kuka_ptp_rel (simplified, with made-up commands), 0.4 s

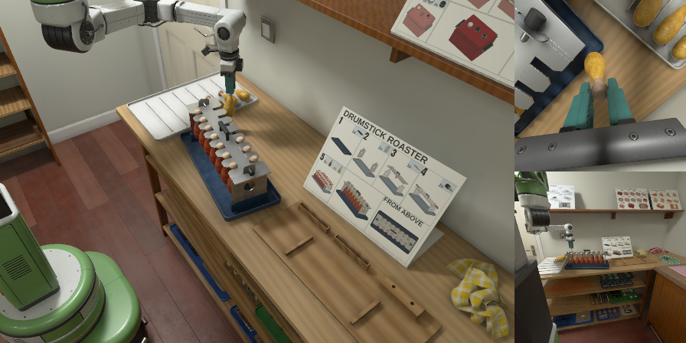R joints -34 79 91 95 -78 -90 -14, 786 -126 1088, 0 1 -100, 74 68 0, 23. Torso joints 594. Base. Camera 31 -1208 1905, 46 57 -68, 78 -63 0

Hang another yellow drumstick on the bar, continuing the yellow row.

PTP_REL {A1 12.64, A2 -2.01, A3 -1.96, A4 -3.12, A5 1.66, A6 -1.09, A7 -26.64}
GRIP(17.3)
